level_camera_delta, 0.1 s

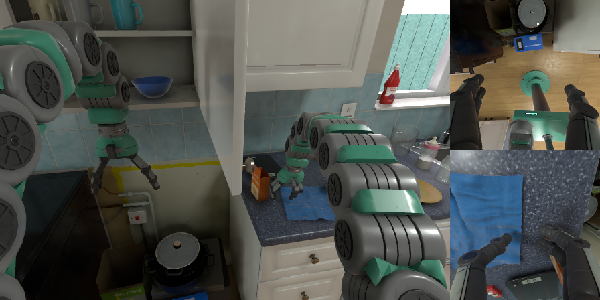R 227 578 732, -8 98 17, -100 -7 -6, 43, tips 0 -31 146, 12 29 147, -12 29 147. L -255 360 501, 0 100 0, 100 0 7, 126, tips 0 75 145, 12 -74 147, -12 -74 147. Camera 1521, 0 46 89, 100 0 0

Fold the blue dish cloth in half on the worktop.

R502501500500501500499t500500500i500499500m500499500 L500500500
